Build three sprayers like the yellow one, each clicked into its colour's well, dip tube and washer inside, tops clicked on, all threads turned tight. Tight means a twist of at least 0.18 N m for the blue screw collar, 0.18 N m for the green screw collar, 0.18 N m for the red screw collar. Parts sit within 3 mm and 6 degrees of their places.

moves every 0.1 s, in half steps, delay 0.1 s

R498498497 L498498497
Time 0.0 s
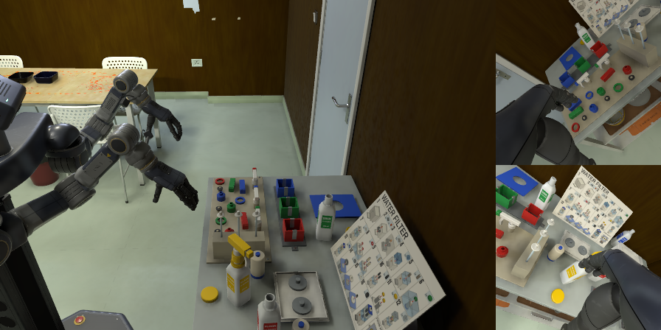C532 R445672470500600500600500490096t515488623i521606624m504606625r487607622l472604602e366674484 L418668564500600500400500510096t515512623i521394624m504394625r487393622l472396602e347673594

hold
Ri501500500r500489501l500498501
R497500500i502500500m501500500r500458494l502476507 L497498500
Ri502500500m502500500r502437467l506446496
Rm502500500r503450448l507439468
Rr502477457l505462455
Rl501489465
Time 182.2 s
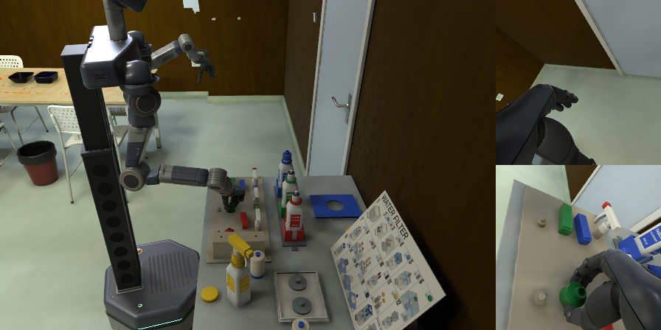C532 R482744554500600500549500587030t515523624i524568625m506568625r490542556l478541552e396693534 L444671733500600500441500419096t515512623i521394624m504394625r487393622l472396602e357652703

hold
Re505502516
hold
Re505502516
hold
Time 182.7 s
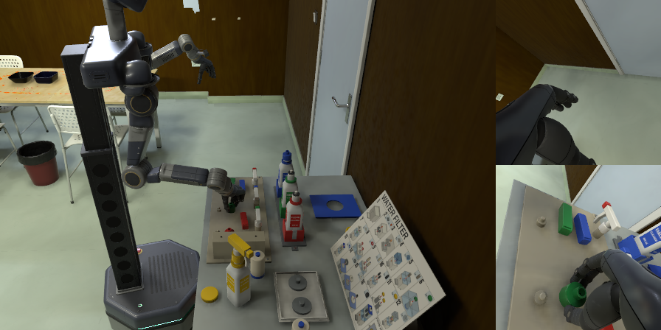C532 R482744554500600500548500587030t515523624i524568625m506568625r490542556l478541552e397693538 L444671733500600500441500419096t515512623i521394624m504394625r487393622l472396602e357652703

R500500497e505500516
Re505500516
hold
Re504500512
hold
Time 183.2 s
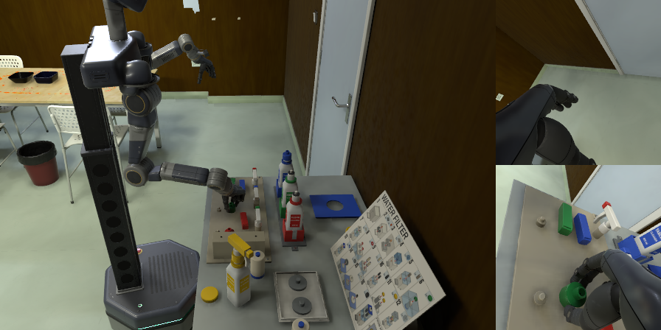C532 R482744554500600500548500588030t515523624i524568625m506568625r490542556l478541552e398693542 L444671733500600500441500419096t515512623i521394624m504394625r487393622l472396602e357652703

Re503500515
hold
Re505500516
hold
Re506498518
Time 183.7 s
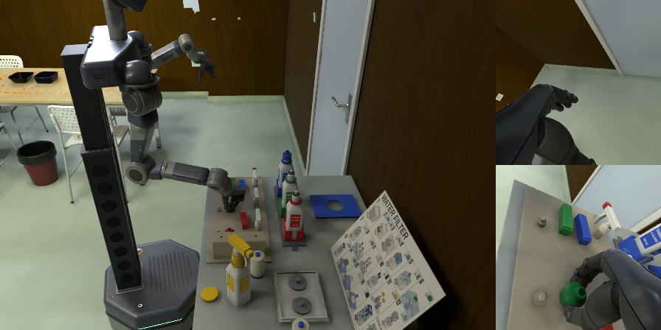C532 R482744554500600500549500587030t515523624i524568625m506568625r490542556l478541552e399693546 L444671733500600500441500419096t515512623i521394624m504394625r487393622l472396602e357652703

hold
Re507498520
Rt502512497r500501500l500501499e508498521
Re508498521
Re509498523
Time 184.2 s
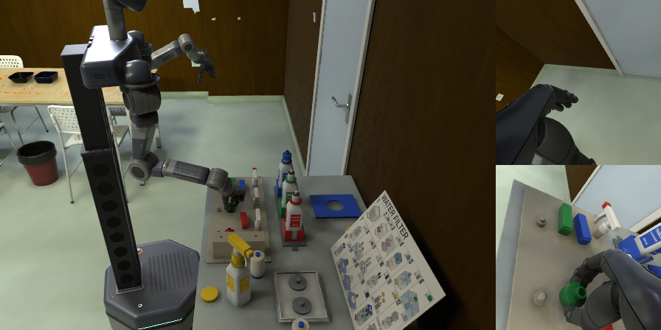C532 R482744554500600500548500587030t515523624i524568625m506568625r490542556l478542551e400693551 L444671733500600500441500419096t515512623i521394624m504394625r487393622l472396602e357652703

R500490497500498500500
R500474497500496500500
R503450498500490500500
R509426496500484500500
R524412495502478499500
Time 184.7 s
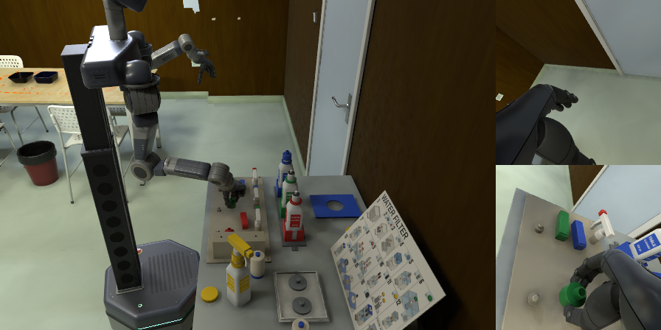C532 R483736554500600500543500590030t516523624i524568625m506568625r490543556l478542551e402693551 L444671733500600500441500419096t515512623i521394624m504394625r487393622l472396602e357652703

R541410495502474499500
R555416495501474502500e590486348
R569426492501476502500e607464358
R577434491501476502500
R584436493502476499500
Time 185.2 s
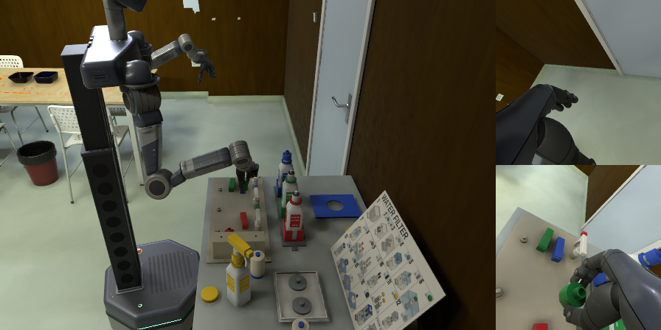C532 R497713553499600500521501598030t516523624i524568625m506568625r490543556l478542551e422691518 L444671732500600500441500419096t515512623i521394624m504394625r487393622l472396602e357652703

R587436494502478499500
R587438494502478499500
R587438494502478499500
R587440494499478498500
R580442494499478498500
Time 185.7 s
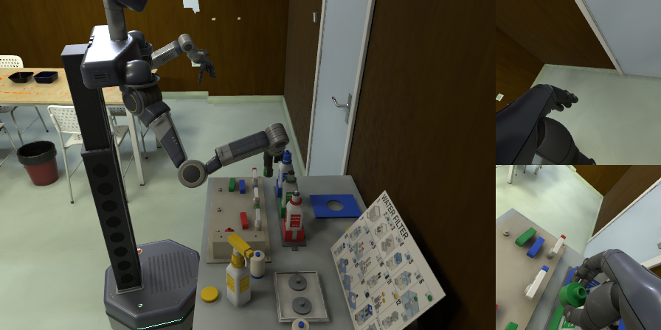C532 R521696552499600500499500600030t516523624i524568625m506568625r490543556l478542551e454672506 L444671733500600500441500419096t515512623i521394624m504394625r487393622l472396602e357652703

R573446494502480499500
R563460494502482499500
R551480495499484498500
R534502495499490498500
R516522495
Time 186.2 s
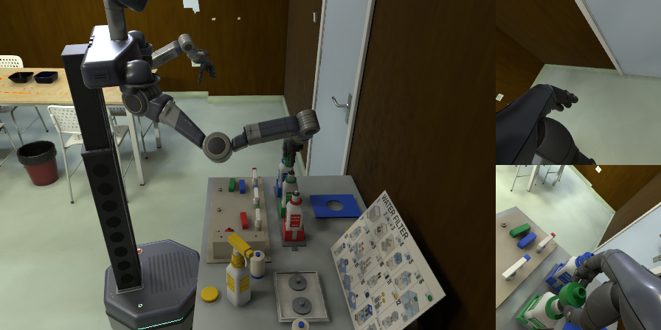C532 R539686551499600500482500598030t516523624i524568625m506568625r490543556l478542551e474651512 L444671733500600500441500419096t515512623i521394624m504394625r487393622l472396602e357652702

R505526496500500500500
hold
hold
hold
R499512498499500498500t501510499i499493499m500496499
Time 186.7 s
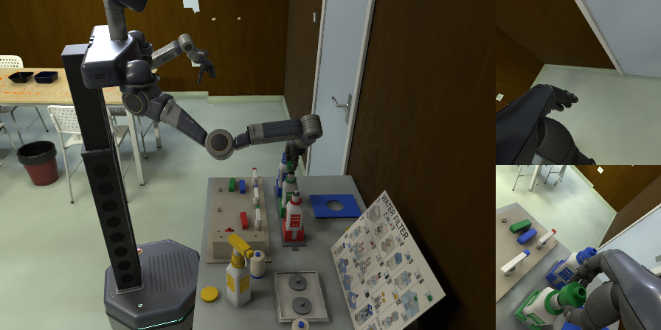C532 R541690551499600500481500598030t516523624i524568625m506568625r490543556l478542551e476650515 L444671733500600500441500419096t515512623i521394624m504394625r487393622l472396602e357652702

R499522498t501508499i499494499m500497499
R497528500500500497500t501507499l501500501
R497528500i499495499m500498499r500500501l501499501
R498522497t500506499
R497516500500504500500i499496499r500499502l500499502
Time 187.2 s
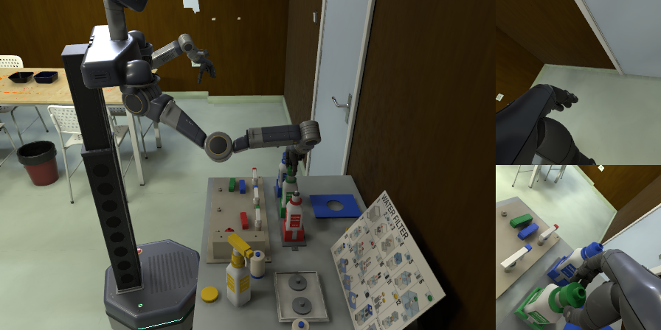C532 R541697551501600500481500598031t516522624i524568626m506568625r490543557l478541552e475652515 L444671733500600500441500419096t515512623i521394624m504394625r487393622l472396602e357652702

R497510500500524500500e483520483
R499504498500550500500m500499500
R499504496500582500500t501506499r500500501l501500501
R499504496500606500500r500500501
R498504497500614500500r500500501
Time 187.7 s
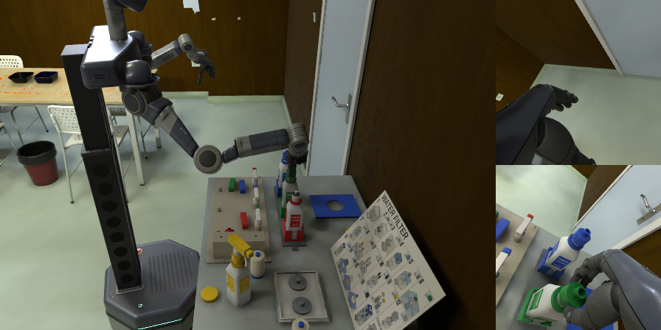C532 R541698551500600499527501596031t515522624i524568626m506568625r490542559l478541554e467661510 L444671733500600500441500419096t515512623i521394624m504394625r487393622l472396602e357652702

R498502497502614499500
R499502498502614499500
R499502498500614500500r500500501l500499501e470536527
R497502500500612500500t501505499
R496502498499612498500
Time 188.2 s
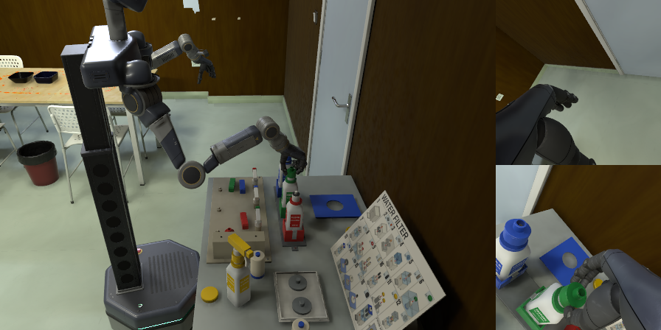C532 R541698551499600500597501524031t515522624i524568626m506569625r490542560l479540554e452677512 L444671733500600500441500419096t515512623i521394624m504394625r487393622l472396602e357652703

R496502498499614498500
R499502498500618500500e547484555
R499502498500620500500
R496502498499618498500
R497500500499602498500
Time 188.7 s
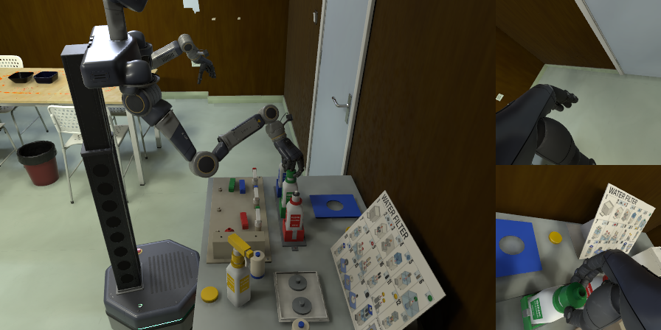C532 R541698550500600501567501426031t514522624i524568625m506569625r490542560l478540555e460675526 L444671733500600500441500419096t515512623i521394624m504394625r487393622l472396602e357652703

R497500500498578501500t502505500i500497500
R497500500498548501500t501502500i500499500m500499500
R496500498500524500500t500499500i500500499m500501500
R497500500500496500500t500498500i500501500m500502500e501498492
R497496500500468500500t500497500i500503500m500503500
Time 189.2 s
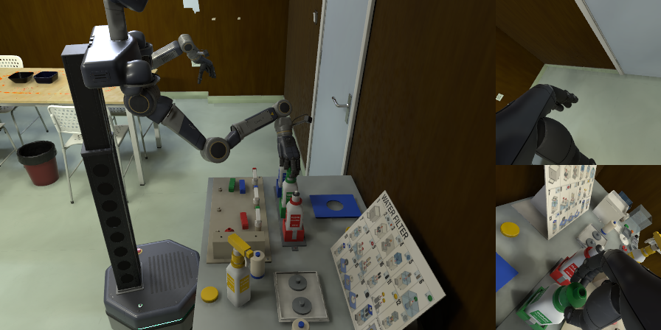C532 R540699551500600500523500403033t514521624i524569625m506570625r490542560l478540555e469668538 L444671733500600500441500419096t515512623i521394624m504394625r487393622l472396602e357652702

R499494498500438500500t500496500i500504500m500504500
R499494498500414500500t500498500
R499496498500400500500i499504500m500503500r500500501l500500501
R498498497500396500500t501500500r500500502l500500502e447528437
R498498497500396500500i500502500l501499503
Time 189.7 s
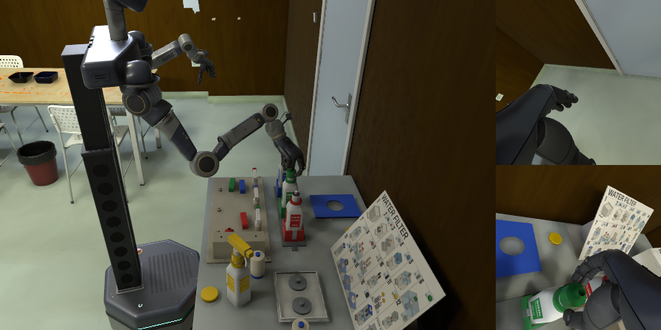C532 R541698551500600500581500442042t514518624i524575626m506575626r490542561l478540555e460675526 L444671733500600500441500419096t515512623i521394624m504394625r487393622l472396602e357652703

R498500497500396500500r500500502
R499500498500394500500r500500502l500500502
R499500498500394500500r500500502l500500502e490486453
R499498496500396500500
R499498496503396500500r500499501
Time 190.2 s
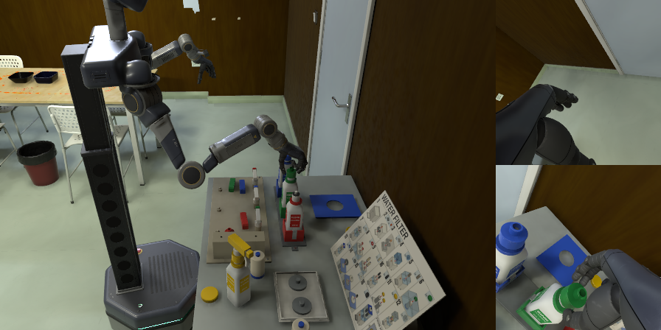C532 R540698551500600499593500536043t515518624i524576626m507575626r490542564l478539559e451677512 L444671733500600500441500419096t515512623i521394624m504394625r487393622l472396602e357652703

R499498496503396500500r500499501
R499498496501394502500
R500498497501394502500r500499501
R502498499500396500500t500502500i500498500m500498500
R500498500502412499500t500505500i500495500m500494500
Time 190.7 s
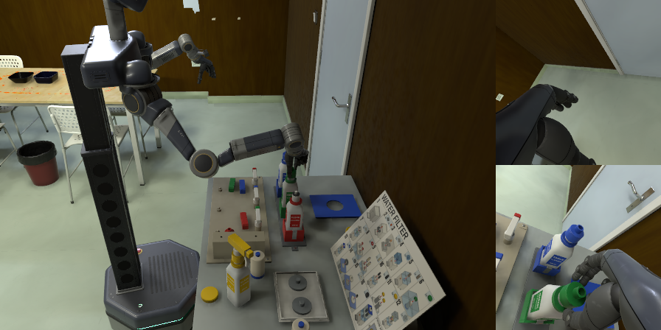C532 R541698550500600499522501598043t515518624i524576626m507575626r490540566l479539560e463664508 L444671733500600500441500419096t515512623i521394624m504394625r487393622l472396602e357652703

R497496500502436499500i500495500
R496498498500464500500t500504500i500494500m500494500
Rt500504500i500494500m500497500
R496502498500498500500t500499500i500494500m500500499
Rt500503500i499498500m500497499r500500499
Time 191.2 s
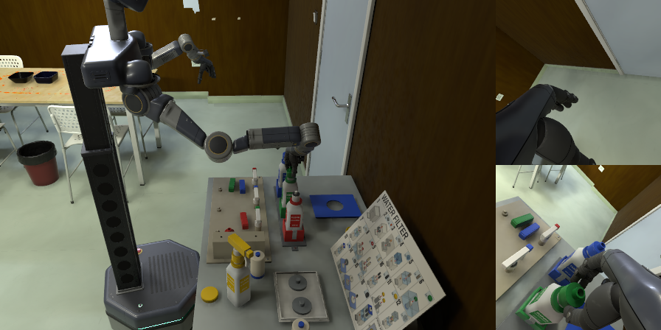C532 R541697551500600500481500598032t515522625i524569626m506570626r490540566l479539560e475652514 L444671733500600500441500419096t515512623i521394624m504394625r487393622l472396602e357652702

Rt500505499i499499499r500500498l500501498
Rr500500497l501500497
Rr500500497l501500497
R499502498500502500500t500504499l500500498
R499504498500508500500r500501498
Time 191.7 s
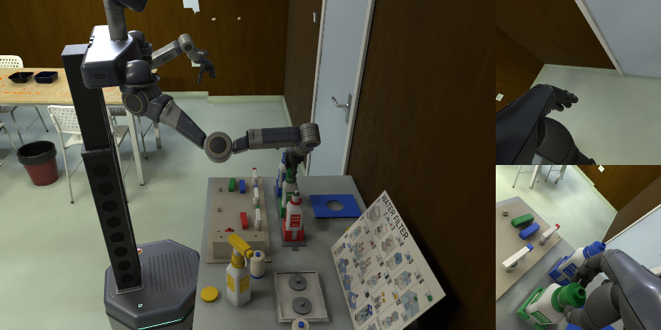C532 R541698551500600500481500598032t515523624i523569625m506569626r490540563l479539557e475652514 L444671733500600500441500419096t515512623i521394624m504394625r487393622l472396602e357652702

R499504498500524500500l500501499
R498504497500544500500
R499504496499572498500e443556462
R499504496499598498500
R498502497502612499500
